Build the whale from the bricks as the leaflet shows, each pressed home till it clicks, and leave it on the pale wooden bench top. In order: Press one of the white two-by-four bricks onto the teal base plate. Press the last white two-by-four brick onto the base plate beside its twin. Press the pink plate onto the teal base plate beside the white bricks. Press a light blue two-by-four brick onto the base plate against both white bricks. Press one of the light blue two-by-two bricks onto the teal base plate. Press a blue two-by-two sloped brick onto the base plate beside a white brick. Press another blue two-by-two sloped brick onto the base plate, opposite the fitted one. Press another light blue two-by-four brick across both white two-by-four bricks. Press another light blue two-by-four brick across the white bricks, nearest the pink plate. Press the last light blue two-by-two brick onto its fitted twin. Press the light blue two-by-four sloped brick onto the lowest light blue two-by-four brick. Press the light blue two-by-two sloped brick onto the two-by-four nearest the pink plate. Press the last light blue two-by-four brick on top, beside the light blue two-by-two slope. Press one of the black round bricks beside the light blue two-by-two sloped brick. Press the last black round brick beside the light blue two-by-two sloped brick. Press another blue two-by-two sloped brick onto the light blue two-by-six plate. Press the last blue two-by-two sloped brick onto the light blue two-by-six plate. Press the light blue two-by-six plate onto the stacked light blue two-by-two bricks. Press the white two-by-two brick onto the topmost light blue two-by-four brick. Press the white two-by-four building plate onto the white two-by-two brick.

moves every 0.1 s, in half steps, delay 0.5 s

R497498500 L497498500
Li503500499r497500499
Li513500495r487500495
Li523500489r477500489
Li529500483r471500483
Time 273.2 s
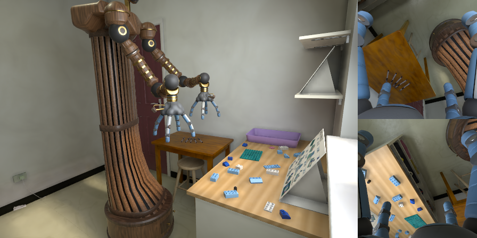C511 R488572518500600500525500597195t500390679i609500679m500609679r391500679e459517617 L546569637500600500475500403195t500610679i610500679m500390679r390500679e507504734

Li523500484r477500484
Li514500489
Li507500494r493500494
hold
Lt500499500m500501500
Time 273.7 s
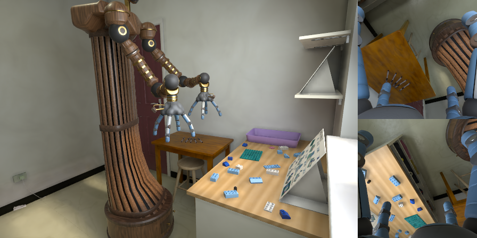C511 R488572518500600500525500597195t500390679i609500679m500609679r391500679e459517617 L546569637500600500475500403195t500610679i631500669m500390679r369500669e507504734

R494500498500502500500 Lt500494500m500506500
R489500495500504500500 Lt500489500m500512500
R478498486500510500500 Lt500489500m500512500
R466498478500518500500 Lt500491500m500511500
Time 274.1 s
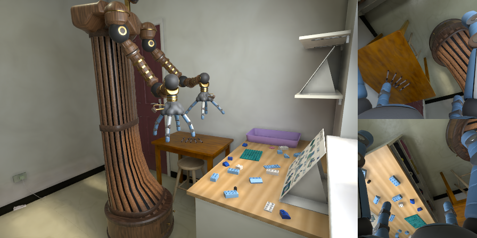C511 R488572518500600500525500597195t500390679i609500679m500609679r391500679e459517617 L546569637500600500475500403195t500610679i646500658m500390679r354500658e507504734

R454498472500524500500 Lt500494500m500511500
R442498464500528500500e516496477 Lt500495500m500511500
R436496459500532500500e521494471 Lt500495500m500511500
R434496458500534500500 Lt500493500m500511500
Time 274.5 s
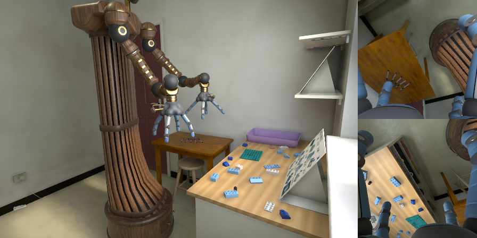C511 R486572517500600500529500596195t500390679i609500679m500609679r391500679e459517616 L546569637500600500475500403178t500599679i646500657m500401679r354500657e507504734

R433496459500534500500 Lt500492500m500511500
R433496459500534500500 Lt500492500m500511500
R433496459498534499500e518496458 Lt500492500m500512500
R433498459497534500500e517496456 Lt500492500m500512500
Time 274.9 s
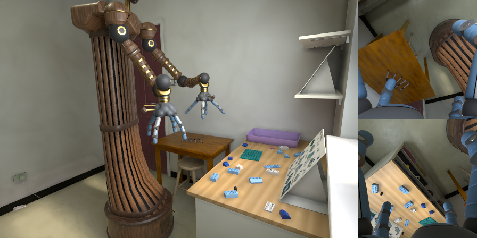C511 R475572509500600500548500587195t500390679i609500679m500609679r391500679e462516611 L546569637500600500475500403158t500592679i646500657m500414679r354500657e507504734

R434496458499534502500e512496452 Lt500492500m500512500
R434496458500534500500e510496448 Lt500492500m500512500
R433496459500534500500e509496447 Lt500492500m500512500
R433496459499534502500e507496446 Lt500490500m500512500
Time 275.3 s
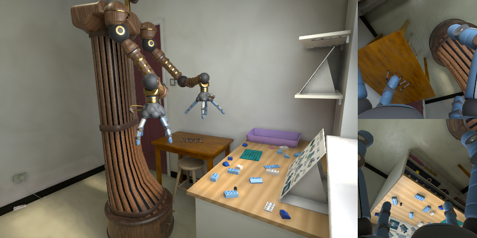C511 R460571500501600501570499572195t500390679i609500679m500609679r391500679e465516602 L546569637500600500475500403135t500582679i646500657m500427679r354500657e507504734

R434496458499534502500e505494445 Lt500489500m500511500
R433496459497534500500e505494442 Lt500488500m500506500
R435496461497534500500e503492441 Lt500488500m500504500
R435496461499534502500e500492438 Lt500487500
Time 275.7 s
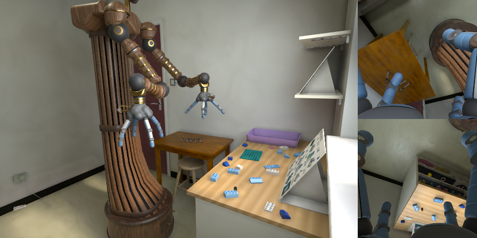C511 R446571491501600501586499551195t500390679i609500679m500609679r391500679e468515590 L546569637500600500475500403110t500572679i646500657m500442679r354500657e507504734

R436496459499532502500e498490437 Lt500497499m500506499r501500501
R436496459497532500500e496488438 Lt500491497i495500504m500516495r505500504
R441494465497530500500e495486445 Lt500498500i499500500m500501500r501500500
R453496473498524499500e497488453 Lt500492499i497500502m500505498r502500502
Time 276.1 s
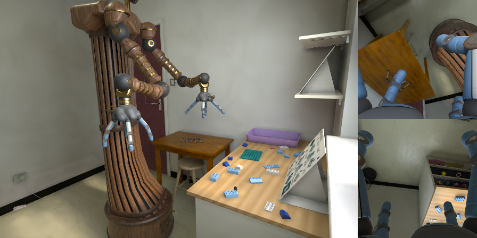C511 R431570481500600501597499526195t500390679i609500679m500609679r391500679e468514577 L546569637500600500475500403086t500557679i646500657m500451679r354500657e507504734

R467496481499518502500 Lt500500501i503500498m500491502r497500497
R478498489499512502500
R488498496
Lm500497501r495500496
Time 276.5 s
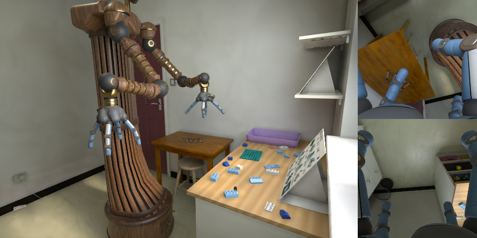C511 R416569472501600501600499499195t500390679i609500679m500609679r391500679e467511562 L546569637500600500475500403068t500548678i643500660m500460677r357500660e507504734

Lr495500496
hold
hold
hold
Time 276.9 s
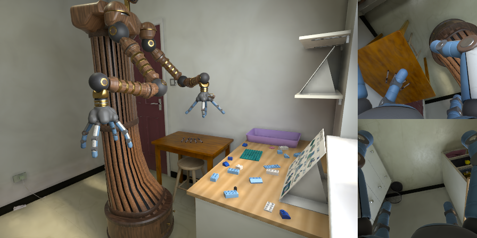C511 R412569469500600500600500492195t500390679i609500679m500609679r391500679e466510556 L546569637500600500475500403074t500547678i646500657m500454678r359500662e507504734

hold
R498496503 L496498505
hold
R498496503
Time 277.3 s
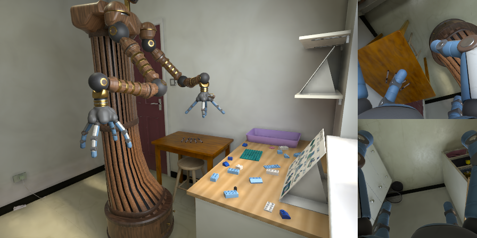C511 R412569469500600500600500492195t500390679i609500679m500609679r391500679e466510557 L546569637500600500475500403075t500547678i646500658m500453679r354500658e507504734

hold
hold
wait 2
L497498500
L498498499497502500500
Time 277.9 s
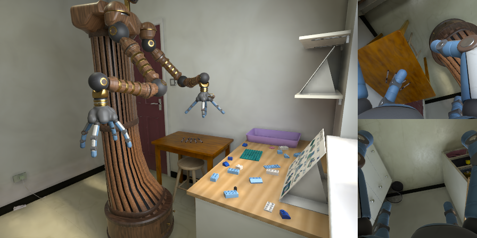C511 R412569469500600500600500492195t500390679i609500679m500609679r391500679e466510557 L546569637500600500475500403075t500547678i646500658m500453679r354500658e507504734

L497498498
L495498496497504500500
L495498494496506502500e496506492
L496498492496506502500e494508491
L494498491496506502500e496506492
L495498489493506503500e496506492
L494498488493506503500e494508491
